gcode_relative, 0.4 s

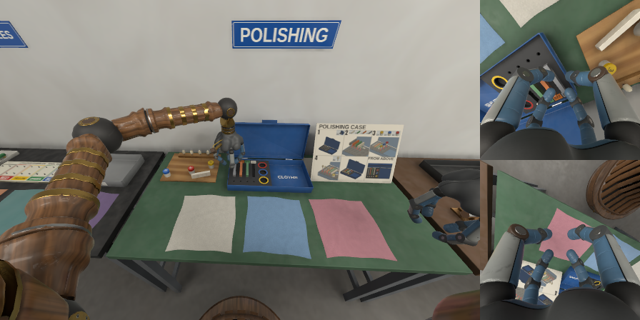R 359 -530 1079, 0 0 -100, 34 94 0, 50, tips 0 -35 179, 34 0 179, 0 34 179, -34 0 179. L 725 76 958, 1 0 -100, -26 97 0, 36, tips 0 28 178, 28 0 179, 0 -28 179, -27 0 178. Base. Camera 119 1 1505, 75 3 -66, 4 -100 0

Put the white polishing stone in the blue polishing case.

T1 G91 G1 X0.0 Y0.0 Z0.0 A0.0 B0.0 C0.0 S49.8
T2 G91 G1 X-4.6 Y49.2 Z0.5 A-0.1 B-0.2 C-14.5 S36.3
